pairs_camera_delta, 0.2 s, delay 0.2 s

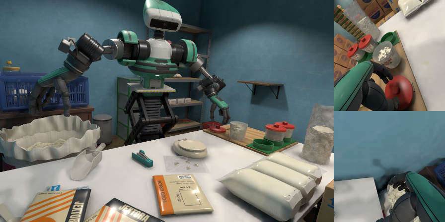R -340 0 577, -7 100 5, -100 -7 4, 85, tips 15 -3 124, 21 97 126, 4 97 126, -13 98 122, -27 94 107. L 271 56 1051, -7 97 23, -77 -20 61, 41, tips 15 -20 124, 23 -76 125, 6 -75 125, -10 -40 66, -22 -39 59. Base. Camera 1083, 7 -97 -22

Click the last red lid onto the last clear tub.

R: position x=+0 y=+0 z=+0 grip=+1 thumb thumb_x=+0 thumb_y=+0 thumb_z=+1 index index_x=+0 index_y=+0 index_z=+0 middle middle_x=+0 middle_y=+0 middle_z=+0 ring ring_x=+0 ring_y=+0 ring_z=+0 little little_x=+0 little_y=+3 little_z=-1 | L: position x=+0 y=+11 z=+1 rotation rx=+0.1 ry=-0.1 rz=+0.4 grip=-4 thumb thumb_x=+0 thumb_y=-1 thumb_z=+0 index index_x=+0 index_y=+4 index_z=+0 middle middle_x=+0 middle_y=+2 middle_z=+0 ring ring_x=+0 ring_y=+0 ring_z=+0 little little_x=+0 little_y=+0 little_z=+0 | base forward=+0 left=+0 turn_left=+0.0
